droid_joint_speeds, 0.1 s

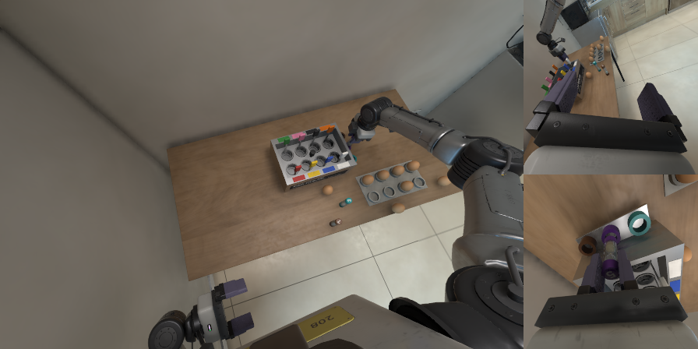R joints 40 58 -65 67 74 -63 -64, 480 -534 149, 0 0 -100, -94 33 0, 23. L joints -45 3 -2 139 81 -92 60, 111 64 311, -8 -98 -18, -82 16 -54, 94. Torso joints 559. Base. Camera 211 -20 901, 32 -12 -94, -36 -93 0

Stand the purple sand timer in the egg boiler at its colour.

[-0.01, -0.05, 0.00, -0.08, -0.01, 0.04, -0.03, 0.81, 0.00, 0.00, 0.00, 0.00, 0.00, 0.00, 0.00, 0.00, 0.000, 0.000, 0.000, 0.00]
